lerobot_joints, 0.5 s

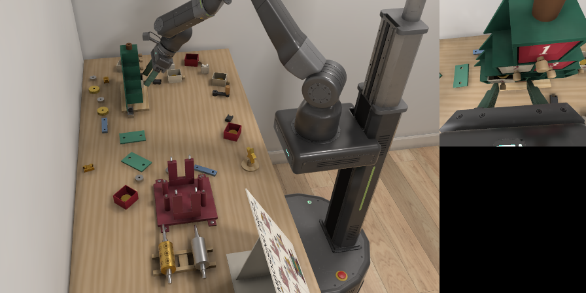R joints 35 50 74 39 31 -64, 605 -356 116, 57 0 -82, -1 -100 0, 60. Torso joints 487. Base. Camera 627 1134 1097, -15 -73 -67, -98 19 2
{"j1.pos": 35.1, "j2.pos": 50.5, "j3.pos": 74.3, "j4.pos": 39.0, "j5.pos": 31.3, "j6.pos": -64.3, "grip.pos": 55, "t1.pos": 487.4, "forward.pos": 0.0, "left.pos": 0.0, "turn_left.pos": 0.0}

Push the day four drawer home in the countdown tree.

{"j1.pos": 34.3, "j2.pos": 51.2, "j3.pos": 72.9, "j4.pos": 38.1, "j5.pos": 31.3, "j6.pos": -62.6, "grip.pos": 55, "t1.pos": 487.5, "forward.pos": 0.0, "left.pos": -0.1, "turn_left.pos": 0.0}
